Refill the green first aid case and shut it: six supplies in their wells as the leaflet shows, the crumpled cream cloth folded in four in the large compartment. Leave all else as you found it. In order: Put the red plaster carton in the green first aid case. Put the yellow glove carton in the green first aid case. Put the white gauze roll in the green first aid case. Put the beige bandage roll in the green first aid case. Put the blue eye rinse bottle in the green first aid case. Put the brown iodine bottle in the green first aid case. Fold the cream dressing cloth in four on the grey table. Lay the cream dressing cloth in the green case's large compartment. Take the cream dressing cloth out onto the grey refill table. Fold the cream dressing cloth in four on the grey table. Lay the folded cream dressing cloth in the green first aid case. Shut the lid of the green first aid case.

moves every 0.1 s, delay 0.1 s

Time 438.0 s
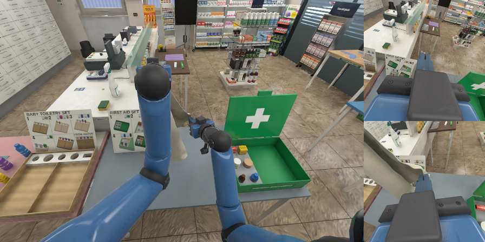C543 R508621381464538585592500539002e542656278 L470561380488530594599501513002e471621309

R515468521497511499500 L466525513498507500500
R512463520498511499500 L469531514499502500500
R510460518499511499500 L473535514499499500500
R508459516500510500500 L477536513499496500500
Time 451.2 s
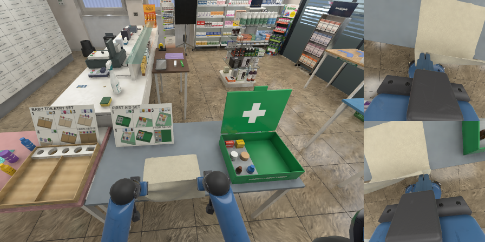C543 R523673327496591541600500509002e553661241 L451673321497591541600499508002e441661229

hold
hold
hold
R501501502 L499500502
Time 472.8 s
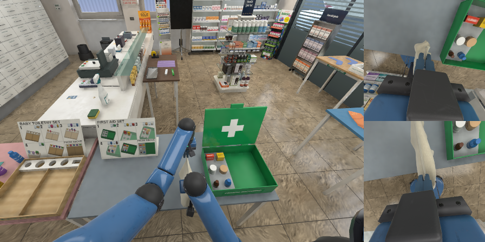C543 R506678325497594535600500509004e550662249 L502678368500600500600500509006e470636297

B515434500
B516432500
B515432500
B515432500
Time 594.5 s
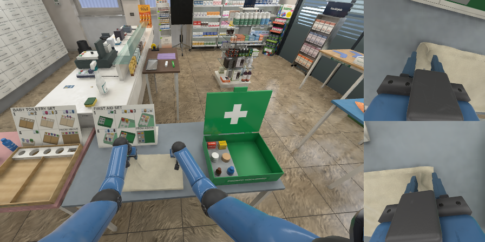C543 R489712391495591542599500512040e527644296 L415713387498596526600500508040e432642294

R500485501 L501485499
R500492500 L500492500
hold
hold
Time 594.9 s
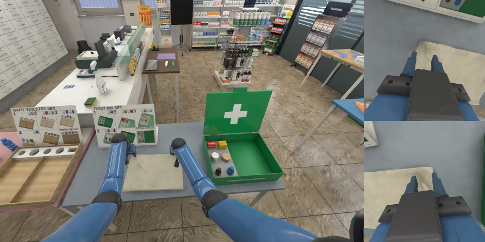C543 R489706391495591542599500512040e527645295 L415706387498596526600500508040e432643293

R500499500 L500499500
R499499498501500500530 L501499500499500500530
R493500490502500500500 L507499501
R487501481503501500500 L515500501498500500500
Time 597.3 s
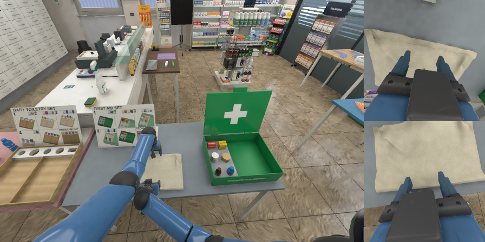C543 R455710343496579562600500507070e525657264 L452710390500599510600500507070e447631306

R500522500491500499500 L500524500504500501500
R501520500492500499500 L500521500504500500500
R500515500494500500500 L500517500504500500500
R500509499496500500500 L500509500
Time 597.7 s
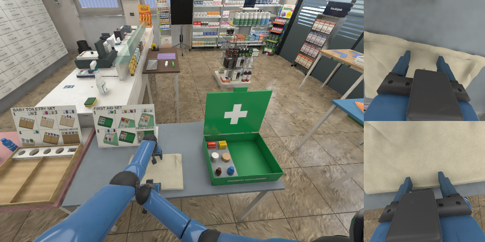C543 R455718343496585552600500507070e522655267 L452720390499599516600500507070e447632306

R501506498 L500506498
hold
R501506500499500500490 L500506499499500500490
R501506499499500500490 L500506499499500500490
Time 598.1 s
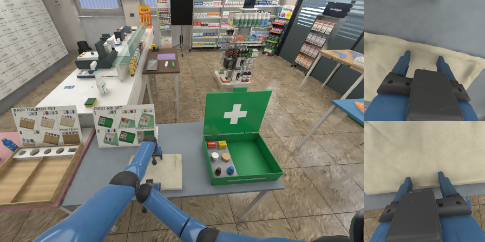C543 R454719344496586551600500507070e521655269 L451720391499598518600500507070e447632307

R501506499499500500490 L500506499499500500490
hold
L500506499500500500490
R501506500499500500490 L499506499500500500490
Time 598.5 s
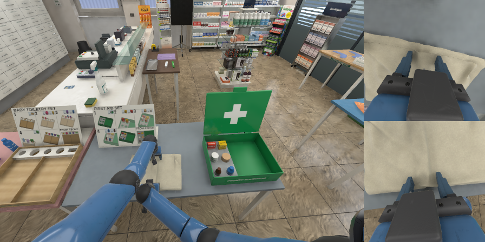C542 R454719344496586551600500507060e521655269 L452720391499598517600500507054e447631308

R501506500499500500490 L499506498500500500490
R501506500499500500490 L499506499499500500490
L499506499499500500490
L499506499500500500490
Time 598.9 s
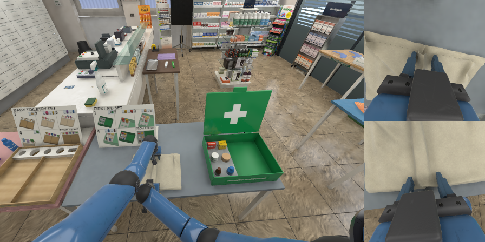C542 R454719344496586551600500507060e521655269 L452720391499598517600500507034e447631308

L499506499500500500490
L499506499499500500490
R501506500499500500490 L499506498499500500490
R501506500499500499490 L499506498499500500490
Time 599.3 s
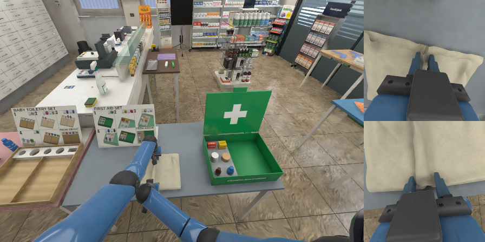C542 R454719344496586551600500507043e521655269 L451720391499598518600500507016e447631308

R501506499499500499490 L500506499499500500493
R501506499499500500490 L500506499500500500493
R502506500499500500490
R502506500499500499490
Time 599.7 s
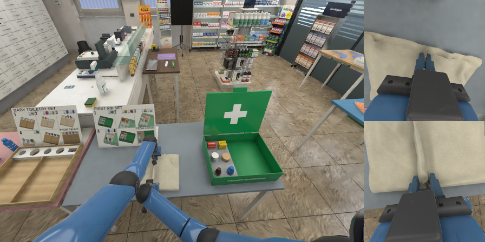C542 R454719344496586551600501507024e521655269 L451720391499598518600500507006e447631307

R501506500499500499490
R501506500499500499490
R502506499499500499494
R502506499499500499494
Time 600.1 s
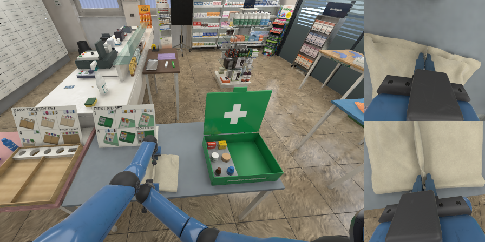C542 R454719344496586551600500507006e521655269 L451720391499598518600500507006e447632307

hold
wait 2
R502506499499500500490
hold
hold
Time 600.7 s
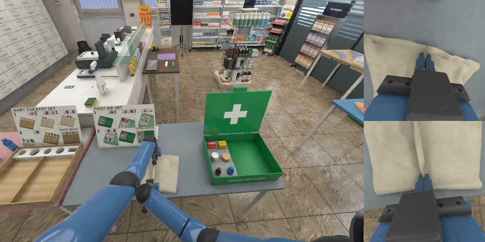C543 R454719344496586551600501507004e521655269 L451720391499598518600500507006e447632307

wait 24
R502504499 L500504499
R502499499e500493500 L500498499e500493500
R502490499e499484501 L500489499e500483501
R500480500e499478501 L501479500e500478500
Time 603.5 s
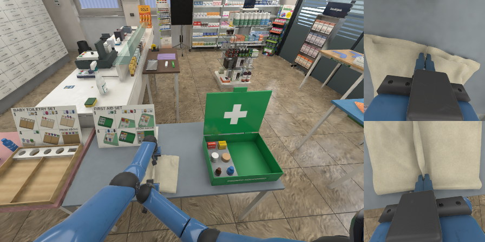C543 R455719343496586551600501507004e521655268 L451720390499598517600500507006e447632306

R500473499e500478500 L501473498e500481497
R500472498e500478500 L500472498e500481497
R500474499e500478500 L500474499e499480499
R500478500e499478501 L500478500e500478501
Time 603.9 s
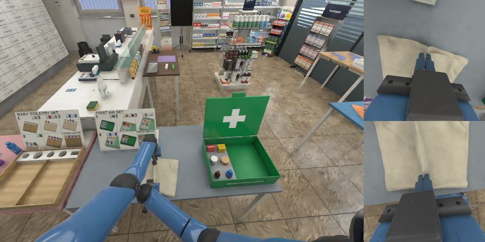C543 R455719343496586550600500507004e522655268 L452720390499598517600500507006e447633305

R500480501e499478501 L500480500e500477502
R500480501e499478501 L500480501e500476502
R500482500e499478501 L500482500e500475504
R500488499e499483501 L500488499e500478505
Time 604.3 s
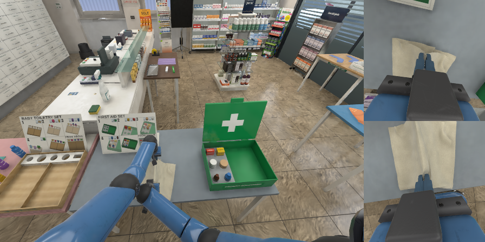C543 R455719343496586550600500507004e522655268 L452720390499598517600500507006e447633305

Re499493501 Le500490503
hold
R500500500
hold
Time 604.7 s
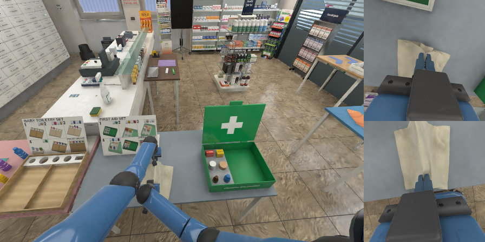C543 R455720343496586550600500507004e521655268 L452721390499598517600500507006e447632306

hold
hold
hold
hold
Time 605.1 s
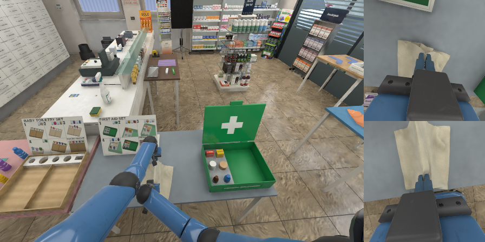C543 R455720343496586550600500507004e521655268 L452721390499598518600500507006e447632306

hold
R507489498502499499500 L507489498497500499500
R515478496504499498500 L515477496493500498500
R523469493506499498500 L521466494491500497500
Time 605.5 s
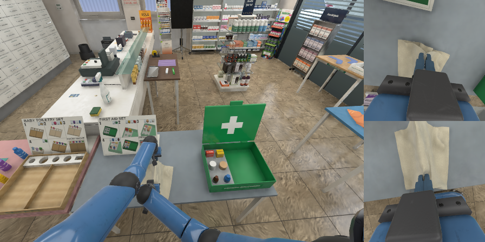C543 R456718342497586551600500507004e523655267 L453720389499599516600500507006e448632305

R528462492507500497500 L525460492490500496500
R531460491506500497500 L530458491490500496500
R532462491505499496500 L532460490490500496500
R537468491503500496500 L536465489491500496500
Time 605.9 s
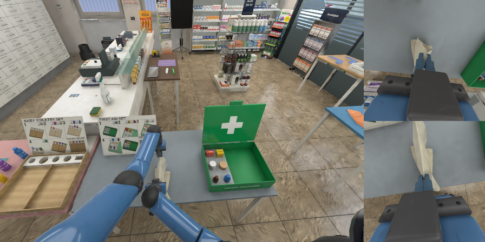C543 R467703339499581558600496508004e533659259 L463704386505600502600495507006e451630307

R541473489501501495500 L540471489494500496500
R545479488498501495500 L545477488496500495500
R547484487495501495500 L547483486498500495500
R548486486493501495500 L548486486500500496500
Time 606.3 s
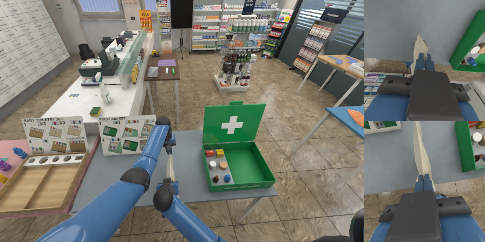C543 R485691334503580559599490508004e545661252 L481691381511599493599490508006e458628307

R549487486493502494500 L549487486500500496500
R549488486493502494500 L548487486500500495500
R548488486493502495500 L547488486500500495500
R548488486493502494500 L547488486500500495500
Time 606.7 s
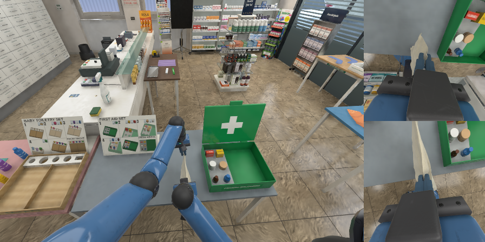C543 R506685329510586551598484508004e552662245 L502685375517598493598484508006e465630304

R548488486493501494500 L548487486500500496500
R547488487493501495500 L547488487500500496500
R544489488493502495500 L543489488500500496500
R535492490494502495500 L533491490500500497500
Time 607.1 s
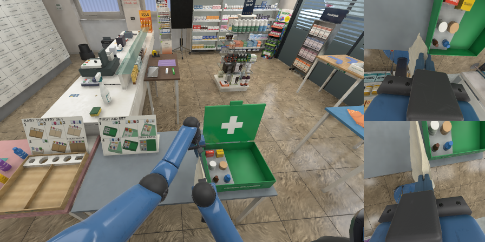C543 R526680323517589542597478508004e556661238 L523680369523597493597478508006e474628302

R524494493496501496500 L523493493500500497500
R512497496 L512496497
hold
R500499500 L499500500
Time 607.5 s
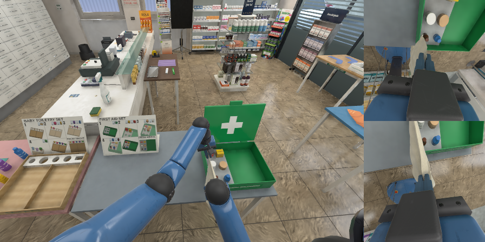C543 R537677320522591536596474508004e556661235 L534677366526596493596474508006e478626301

hold
hold
hold
hold
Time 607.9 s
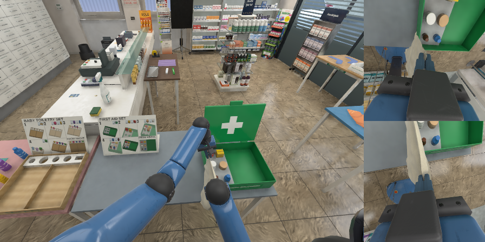C543 R538677320522591536596474508004e556661235 L534677366527596493596474508006e479626301

hold
hold
hold
hold
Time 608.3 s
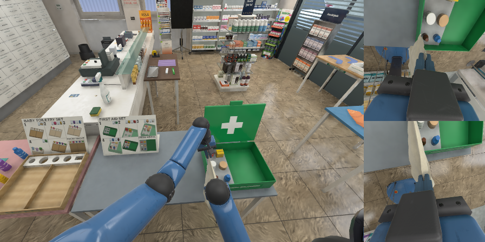C543 R538677320522591536596474508004e556661235 L534677366527596493596474508006e478626301

hold
hold
hold
hold
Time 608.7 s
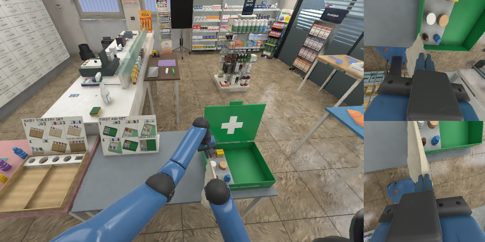C543 R538677320522591536596474508004e556661235 L534677366527596493596474508006e478626301

hold
hold
hold
hold
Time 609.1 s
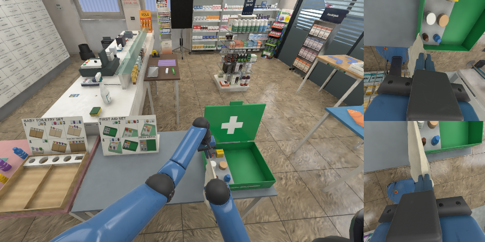C543 R538677320522591536596474508004e556661235 L534677366527596493596474508006e478626301

hold
hold
hold
hold
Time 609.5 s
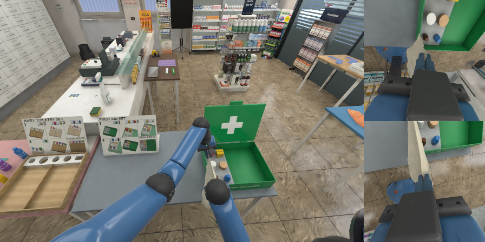C543 R538677320522591536596474508004e556661235 L534677366527596493596474508006e478626301

B502495500
B505488500
B508479500
B511471499
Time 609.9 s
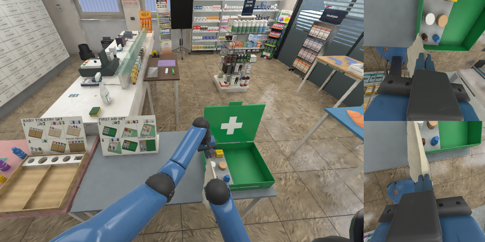C542 R538677320522591536596473508004e558661236 L534677367527596493596474508006e480626302

B514463499
B517456499
B520450499
B522446499
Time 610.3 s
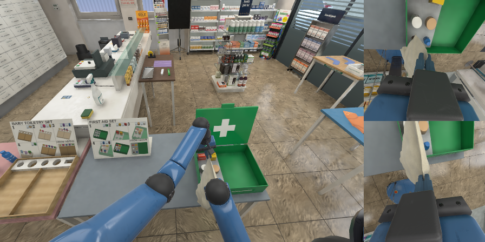C543 R538677320522591536596474508004e557661235 L534677366527596493596474508006e479626302

B523442499
B524439499
B525437499
B525436499
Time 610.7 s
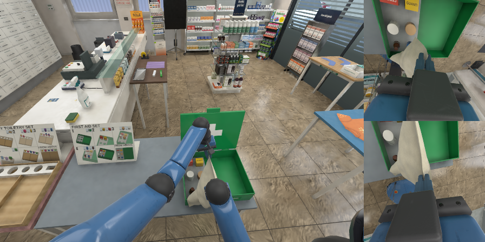C543 R538677320522591536596474508004e557661235 L534677366527596493596474508006e479626301

B524436499
B524438499
B523441499
B521446499
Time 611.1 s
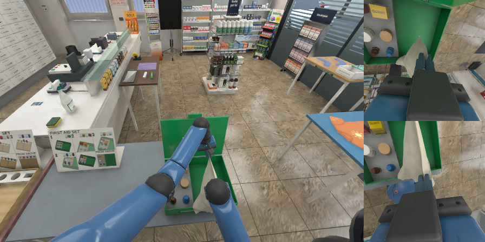C543 R537677320522591536596474508004e556661235 L534677366526596493596474508006e478626301

B519451499
B517457499
B514464500
B511471500
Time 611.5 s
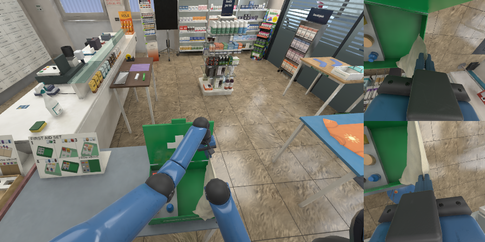C543 R537677319522591536596474508004e555661234 L533677366526596493596474508006e478626301

B508479499
B505488499
hold
hold
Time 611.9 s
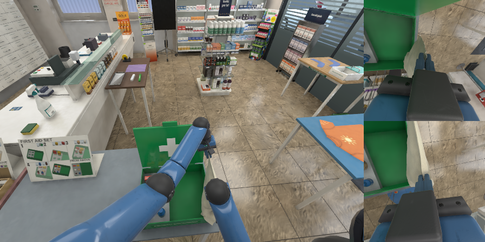C543 R537677319521591536596474508004e555661234 L533677366526596493596474508006e477626301

B500500500
hold
hold
hold
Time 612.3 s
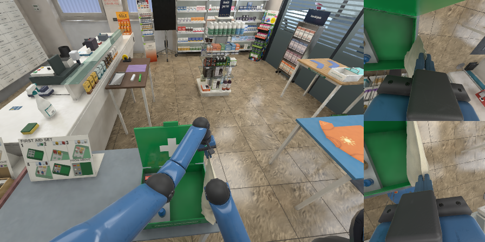C543 R538677320522591536596473508004e557661235 L534677366527596493596474508006e480626302

hold
hold
hold
hold
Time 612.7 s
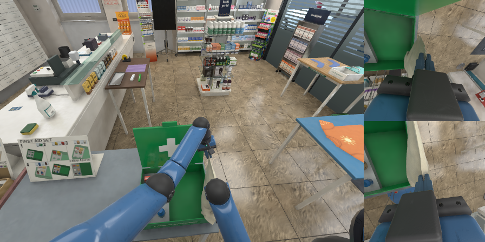C543 R537677320522591536596474508004e556661235 L534677366526596493596474508006e478626301

hold
hold
hold
hold
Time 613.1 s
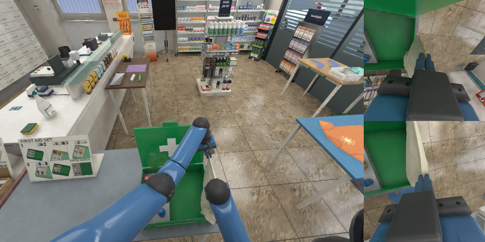C543 R538677320522591536596474508004e556661235 L534677366527596493596474508006e479626301

hold
hold
hold
hold
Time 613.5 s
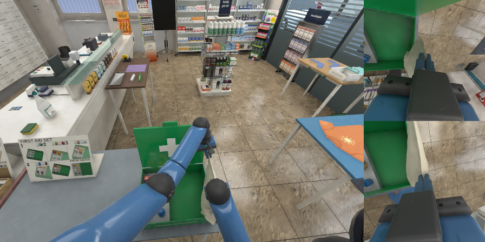C543 R538677320522591536596474508004e556661235 L534677366527596493596474508006e478626301

hold
R506499502500497500500 L501499500503497501500
R513499504500495501500 L502499500505493502500
R519498505500493501500 L503499500507491503500
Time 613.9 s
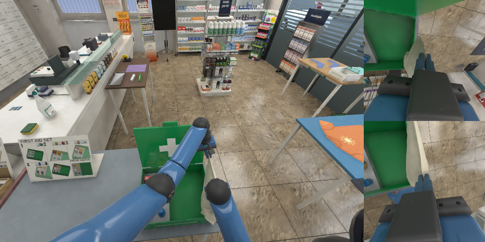C543 R539677320521591536596474510004e556660234 L534677366526596495596475509006e478627300

R522498505500491501500 L503498500510489504500
R524498506500490501500 L503497500511488504500
R525497507500490501500 L503498499510488504500
R525496508501490501500 L503497500510487504500
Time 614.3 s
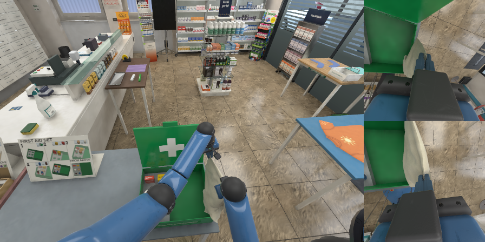C543 R548676323514591538595476522004e553660231 L535676367520597512595478521006e479633294

R526495508502489502500 L504494500509487504500
R528491509503488503500 L505490498508486504500
R530486510504487504500 L506486496506486504500
R529482510506487505500 L507482495503488503500
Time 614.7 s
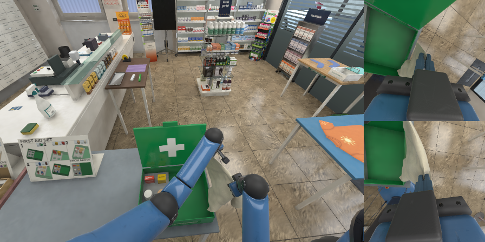C543 R560674326503591542590479537004e548661233 L537674366510595528590479538006e482635289

R527480509508487506500 L507480495501489502500
R525479509509488506500 L507480494500489501500
R523480508508489505500 L506481494500490501500
R518484506506491504500 L505484495499493501500
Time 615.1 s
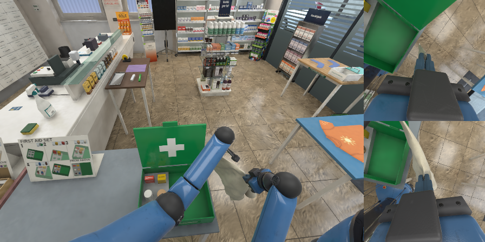C543 R572665331486585551584482552004e548662244 L540665364502595532583481553006e487632288

R512489504504494503500 L503489496499495501500
R505494502502497501500 L501494498
R501498500
hold
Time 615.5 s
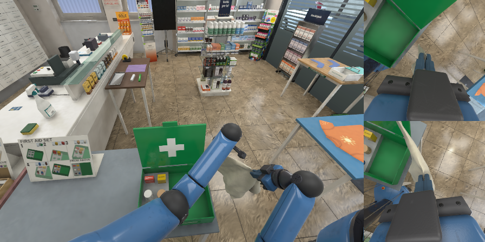C543 R577660333478581555579482559004e551662250 L541660362498595531579482559006e490630289

hold
hold
hold
R500500500500499501500
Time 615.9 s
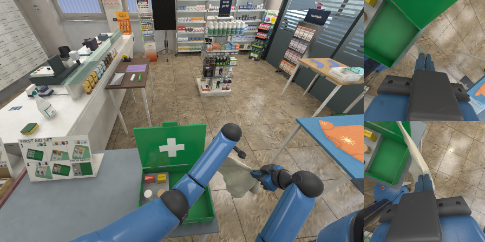C543 R577660333478581555579482559004e552662250 L541660362498595531579482559006e490630289

hold
hold
hold
hold
